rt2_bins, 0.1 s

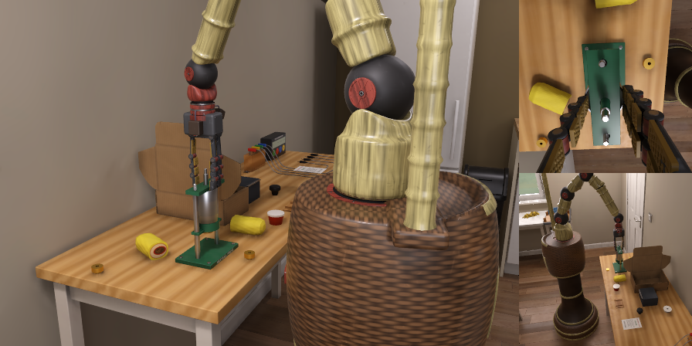R 458 -276 1076, 0 0 -100, -97 23 0, 46. Base. Camera 83 918 1432, 18 -95 -26, -98 -19 -1

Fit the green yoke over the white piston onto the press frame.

0 128 128 128 128 128 128 159 128 128 128
